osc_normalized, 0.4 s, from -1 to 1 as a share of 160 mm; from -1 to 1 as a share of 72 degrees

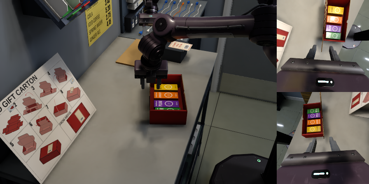R 591 -267 214, 5 64 -76, 100 -9 -1, 44. L 627 112 226, -3 -34 -94, -100 9 0, 44. Base. Camera 727 1039 891, -5 -80 -60, -100 6 -1

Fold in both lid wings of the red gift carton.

[0.003, 0.012, -0.009, 0.000, 0.000, 0.000, 0.20, 0.004, 0.015, -0.016, 0.000, 0.000, 0.000, 0.19, 0.000, 0.000, 0.000]
